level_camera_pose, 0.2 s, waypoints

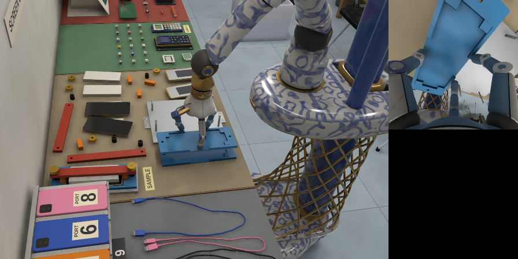R 61 817 921, -2 100 5, -20 -5 98, 87, tips 0 -61 146, 39 26 146, -38 26 146. Base. Camera 892, 4 66 75, 100 -7 0
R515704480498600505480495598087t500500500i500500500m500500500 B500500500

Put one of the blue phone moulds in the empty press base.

R512701494498600506481493598072t500510501i497495500m504494500
